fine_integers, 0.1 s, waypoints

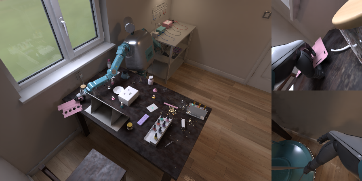R 167 -194 471, -34 52 -78, 90 -8 -43, 96, tips 15 -12 123, 21 106 124, 4 106 125. L 228 908 756, 14 23 -96, -50 -82 -27, 22, tips 16 -21 106, 16 -73 108, 7 -43 74. Base. Camera -856 1593 2058, 36 -61 -71, -86 -51 0
16726,-19440,47123,-19202,-15625,-952,9600,1503,-1201,12308,2121,10564,12425,405,10633,12533,22782,90829,75613,-27733,7739,-1038,2193,1649,-2113,10621,1645,-7288,10799,653,-4324,7418,0,0,0

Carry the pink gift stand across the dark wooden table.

16630,-19425,47151,-19209,-15647,-989,9600,1500,-1198,12308,2123,10560,12426,403,10630,12534,22694,90792,75639,-27796,7652,-1016,1409,1749,-2613,10621,1763,-6642,10799,654,-4327,7392,3,1,-1
